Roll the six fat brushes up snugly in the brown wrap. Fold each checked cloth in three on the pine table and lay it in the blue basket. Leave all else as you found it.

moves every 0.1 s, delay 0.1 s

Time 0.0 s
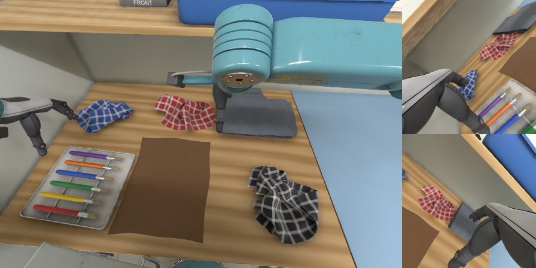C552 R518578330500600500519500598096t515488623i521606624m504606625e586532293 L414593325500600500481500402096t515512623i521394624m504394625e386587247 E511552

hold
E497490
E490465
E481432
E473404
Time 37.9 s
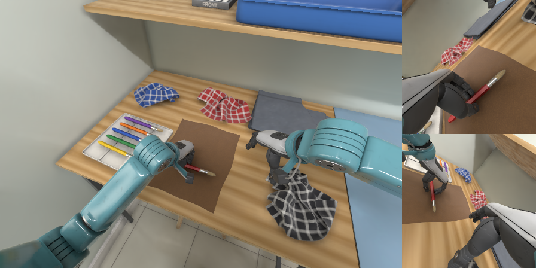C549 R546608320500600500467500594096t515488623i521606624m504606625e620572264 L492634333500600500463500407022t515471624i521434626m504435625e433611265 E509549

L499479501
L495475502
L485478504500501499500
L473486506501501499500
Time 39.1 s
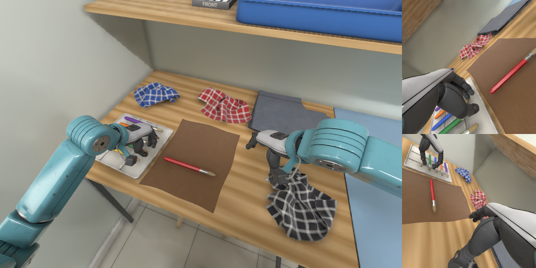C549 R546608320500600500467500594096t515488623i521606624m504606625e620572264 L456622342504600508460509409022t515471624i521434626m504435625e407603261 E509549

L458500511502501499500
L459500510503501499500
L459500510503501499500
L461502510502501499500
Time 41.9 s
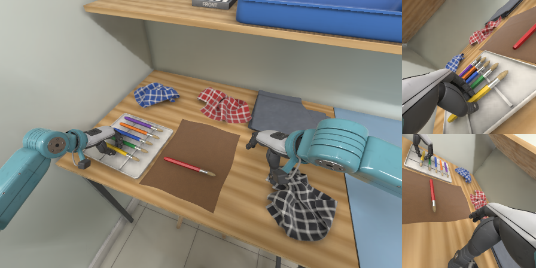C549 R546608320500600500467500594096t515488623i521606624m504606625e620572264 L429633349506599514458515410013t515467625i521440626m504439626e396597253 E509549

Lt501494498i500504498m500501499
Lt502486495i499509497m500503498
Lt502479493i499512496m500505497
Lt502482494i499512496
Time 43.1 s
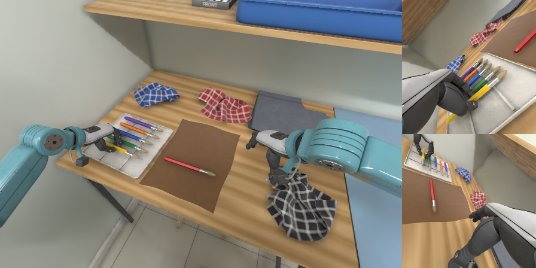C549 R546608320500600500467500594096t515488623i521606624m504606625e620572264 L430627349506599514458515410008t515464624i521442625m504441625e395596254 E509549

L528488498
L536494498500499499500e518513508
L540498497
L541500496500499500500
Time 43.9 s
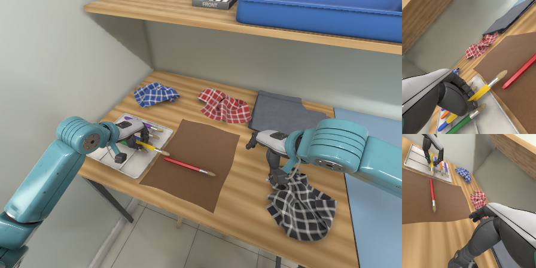C549 R546608320500600500467500594096t515488623i521606624m504606625e620572264 L460623347506599514460515409008t515464624i521442625m504441625e412605262 E509549

L541499496500499500500
L541499496500498500500
L541500496
L540503496
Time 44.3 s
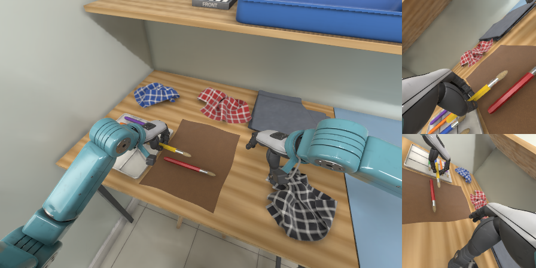C549 R546608320500600500467500594096t515488623i521606624m504606625e620572264 L480623345506599514463515408008t515464624i521442625m504441625e425609266 E509549

L537507495
L531512494500499500500
L525515494
L517514494
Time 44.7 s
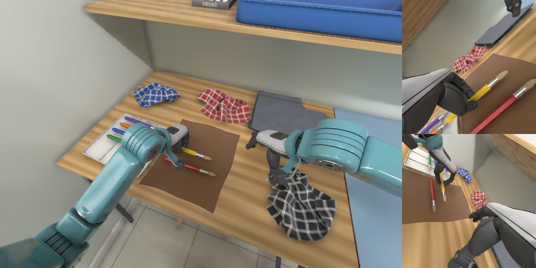C549 R546608320500600500467500594096t515488623i521606624m504606625e619572264 L493628343506599514463515408008t515464624i521442625m504441625e435612266 E509549

L511511496
L505506498
L502502499
hold
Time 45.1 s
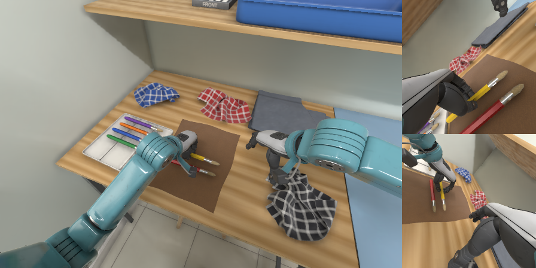C549 R546608320500600500467500594096t515488623i521606624m504606625e620572264 L496630341506599514463515408008t515464624i521442625m504441625e437612264 E509549

hold
hold
L499502500
L499505500
L499506500
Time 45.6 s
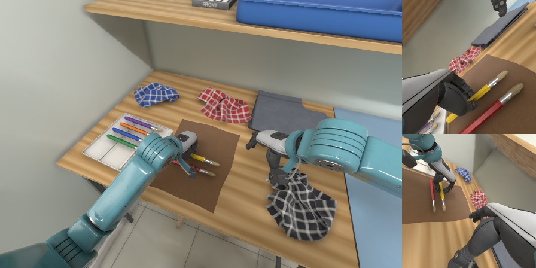C549 R546608320500600500467500594096t515488623i521606624m504606625e620572264 L496631341506599514463515408008t515464624i521442625m504441625e436613264 E509549

L500506500
L500506500
L500505500
hold
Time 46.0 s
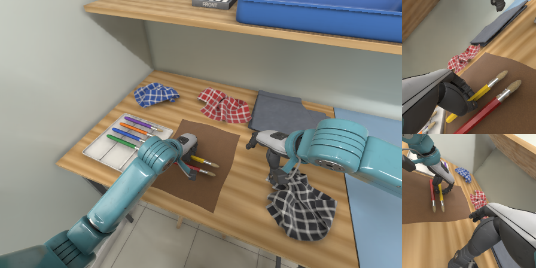C549 R546608320500600500467500594096t515488623i521606624m504606625e620572264 L496634341506599514463515408008t515464624i521442625m504441625e436613263 E509549

hold
Lt501485495i500512496
L500500501t500493498i500505498m500502499
L501500502t500501500i500499500m500499500
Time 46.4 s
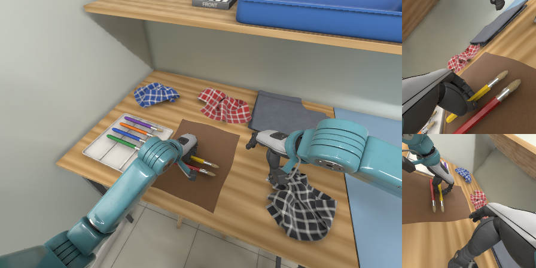C549 R546608320500600500467500594096t515488623i521606624m504606625e620572264 L496634342506599514463515408010t514465624i521441625m504440625e436613263 E509549

L501500502
Lt500501500i500498500m500498500
Lt500502500i500498500m500498500
Lt500503500i500496500m500497500
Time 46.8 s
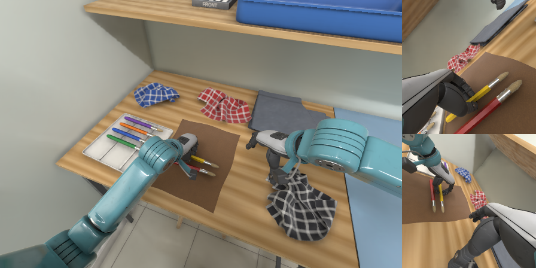C549 R546608320500600500467500594096t515488623i521606624m504606625e620572264 L496634342506599514463515408013t514467624i521439625m504438625e436613264 E509549

hold
Lt501503500m500498500
L500499500
L500494500i500499500
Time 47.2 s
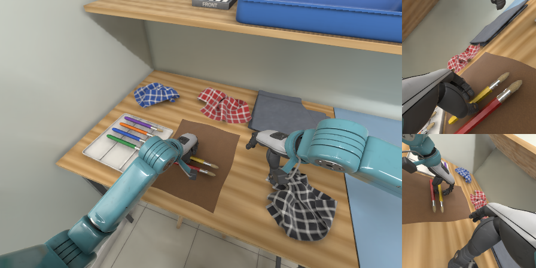C549 R546608320500600500467500594096t515488623i521606624m504606625e620572264 L496634342506599514463515408020t515471624i521436625m504436625e436613264 E509549

L500488500t500501500
L498480501
L494474502
L481479504
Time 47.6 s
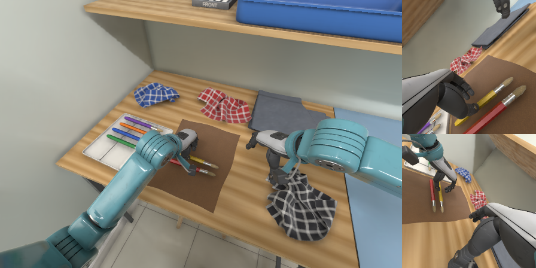C549 R546608320500600500467500594096t515488623i521606624m504606625e620572264 L495626342506599514463515408021t515471624i521435625m504435625e436612266 E509549

L468487508500501500500
L459495510
L456498510500501500500
L454499510500501501500
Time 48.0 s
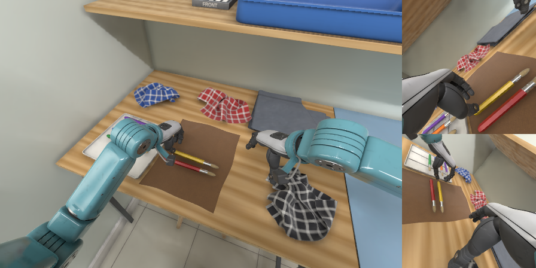C549 R546608320500600500467500594096t515488623i521606624m504606625e620572264 L479623346506599514462515409021t515471624i521435625m504435625e425609267 E509549

L454499511
L454500511500501500500
L454500511500502500500
L454500511
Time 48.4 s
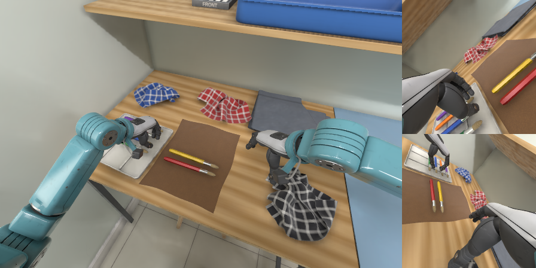C549 R546608320500600500467500594096t515488623i521606624m504606625e620572264 L457622351506599514460515410021t515471624i521435625m504435625e412604265 E509549

L454500511500501500500
L455499511
L456500511500501500500
L465507508
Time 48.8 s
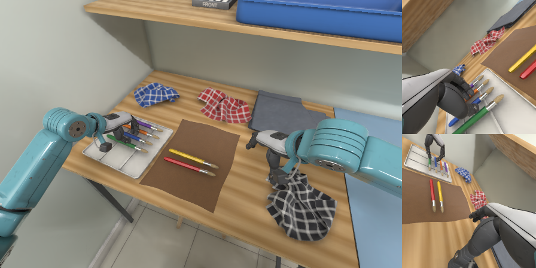C549 R546608320500600500467500594096t515488623i521606624m504606625e620572264 L438622356506599514459515410021t515471624i521435625m504435625e401598263 E509549

L476514505
L489517503
L497515501500500501500e505505497
L500510500
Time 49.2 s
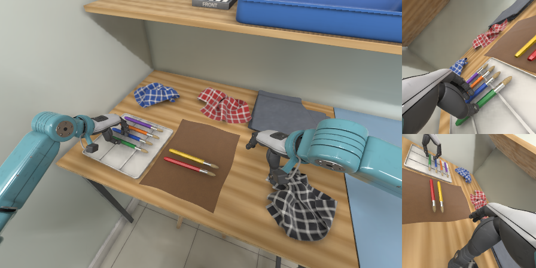C549 R546608320500600500467500594096t515488623i521606624m504606625e620572264 L434628357506599514458515410021t515471624i521435625m504435625e400598262 E509549

hold
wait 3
L500501500
L500503500
L500505500
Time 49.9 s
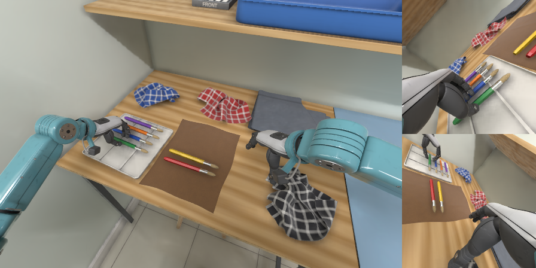C549 R546608320500600500467500594096t515488623i521606624m504606625e620572264 L434629357506599514458515410021t515471624i521435625m504435625e401598262 E509549

L500506500
L500506500
L501506500500500499500
L501505500
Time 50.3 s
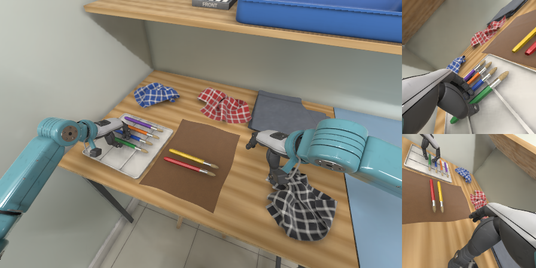C549 R546608320500600500467500594096t515488623i521606624m504606625e620572264 L434632357506599514458515410021t515471624i521435625m504435625e401599261 E509549

L500503499
hold
L500500500
hold
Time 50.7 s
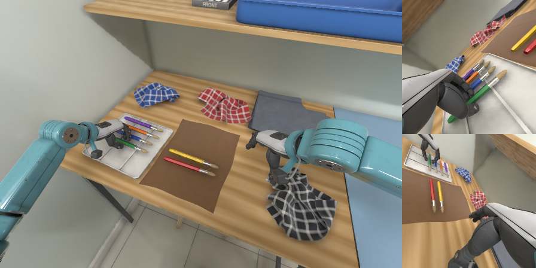C549 R546608320500600500467500594096t515488623i521606624m504606625e620572264 L434633357507599514459515410021t515471624i521435625m504436625e401599261 E509549

hold
Lt500499500i500501500m500501500
Lt500496500i500505500m500504500
hold
Lt500496500i500505500m500504500
Lt500496500i500505500m500505500
Lt500501500i500501500
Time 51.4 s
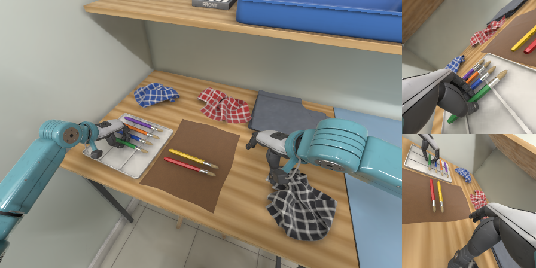C549 R546608320500600500467500594096t515488623i521606624m504606625e620572264 L434633357507599514459515410013t515468624i521440626m504440625e401599261 E509549

Lt500496499i500504499m500501500
Lt501487496i500508497m500502498
Lt502480493i499512495m501504497
L500501500
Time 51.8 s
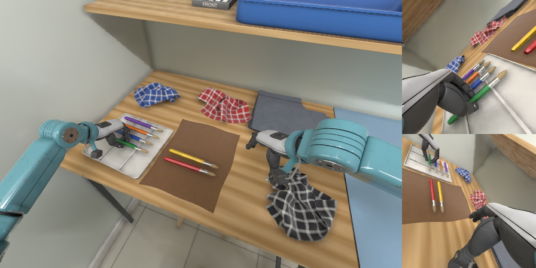C549 R546608320500600500467500594096t515488623i521606624m504606625e620572264 L434633357507599514459515410010t515466624i521442625m504441625e401599261 E509549

Lt502482494i499513495m500506498
hold
hold
L500495500
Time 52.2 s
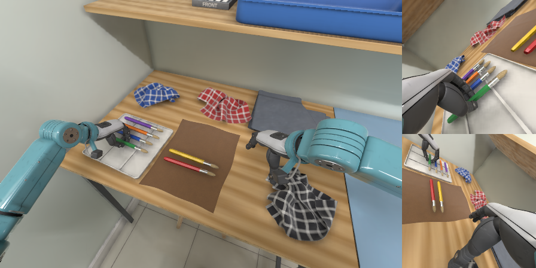C549 R546608320500600500467500594096t515488623i521606624m504606625e620572264 L434633357507599514459515410009t515465624i521442625m504441625e402599261 E509549

L500490500
L502483500
L506479498
L514481496499500501500
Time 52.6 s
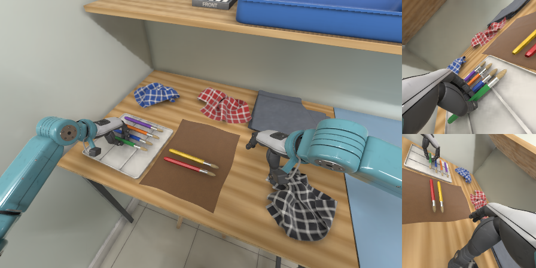C549 R546608320500600500467500594096t515488623i521606624m504606625e620572264 L435628357507599514459515410009t515465624i521441625m504441625e400598262 E509549

L523486494498500501500
L531493491497499501500
L535497490497499501500
L537500489497499501500
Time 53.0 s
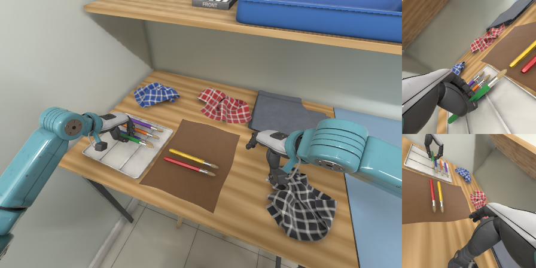C549 R546608320500600500467500594096t515488623i521606624m504606625e620572264 L445623353505599511459512409009t515465624i521441625m504441625e405600265 E509549

L536500489498499501500
L537500489497499501500
L537500490497500501500
L537500490497500501500
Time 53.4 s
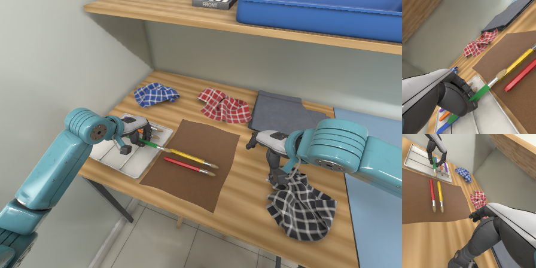C549 R546608320500600500467500594096t515488623i521606624m504606625e620572264 L463623348503600506460507408009t515465624i521441625m504441625e413604268 E509549

L537499489497499501500t502484494m501507497
L537499489497499501500
L536500489498499501500
L536502489498499501500
